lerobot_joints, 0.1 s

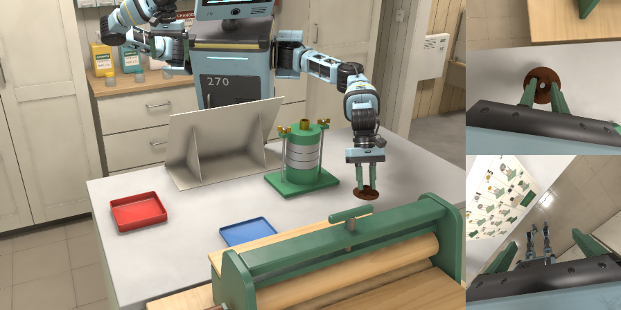R joints 137 34 -75 98 -61 115 -106, 403 -160 397, 0 0 -100, 0 -100 0, 110. L joints 106 49 -96 50 86 -57 -161, 677 537 75, 43 11 -90, 26 -96 0, 27. Torso joints 461. Base. Camera 1927 348 794, -88 -16 -45, -18 98 -2
{"right_j1.pos": 137.3, "right_j2.pos": 34.0, "right_j3.pos": -75.1, "right_j4.pos": 97.6, "right_j5.pos": -60.5, "right_j6.pos": 114.8, "right_j7.pos": -106.5, "right_grip.pos": 100, "left_j1.pos": 106.3, "left_j2.pos": 49.4, "left_j3.pos": -96.0, "left_j4.pos": 50.0, "left_j5.pos": 85.7, "left_j6.pos": -56.9, "left_j7.pos": -161.3, "left_grip.pos": 25, "t1.pos": 461.2, "forward.pos": 0.0, "left.pos": 0.0, "turn_left.pos": 0.0}

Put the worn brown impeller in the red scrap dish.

{"right_j1.pos": 137.5, "right_j2.pos": 34.0, "right_j3.pos": -75.1, "right_j4.pos": 97.5, "right_j5.pos": -60.5, "right_j6.pos": 114.9, "right_j7.pos": -106.5, "right_grip.pos": 100, "left_j1.pos": 113.5, "left_j2.pos": 50.0, "left_j3.pos": -98.3, "left_j4.pos": 52.6, "left_j5.pos": 85.8, "left_j6.pos": -62.5, "left_j7.pos": -157.8, "left_grip.pos": 0, "t1.pos": 460.4, "forward.pos": -0.1, "left.pos": 0.0, "turn_left.pos": 0.0}
